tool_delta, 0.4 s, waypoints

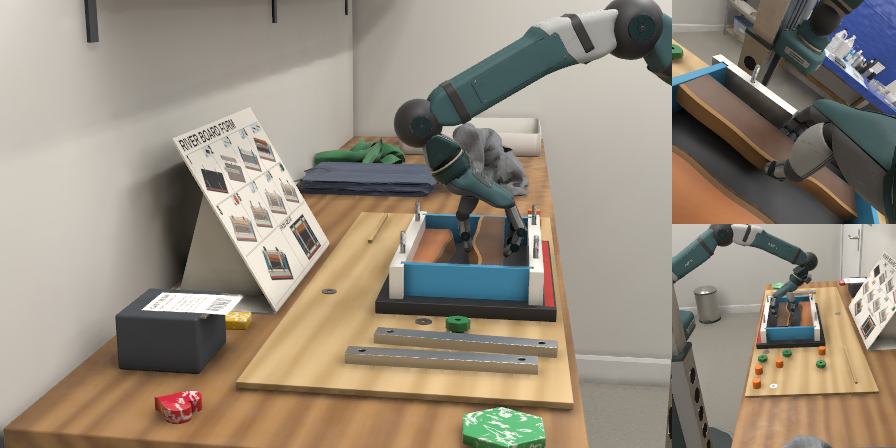R 242 393 1517, 1 99 17, 98 2 -18, 45, tips 15 17 124, 20 77 125, 4 77 126. Base. Camera 462, 0 23 97, 100 1 0

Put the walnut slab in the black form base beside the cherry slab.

R498501508500500500485t503540486i500473493m501485496 B500500500
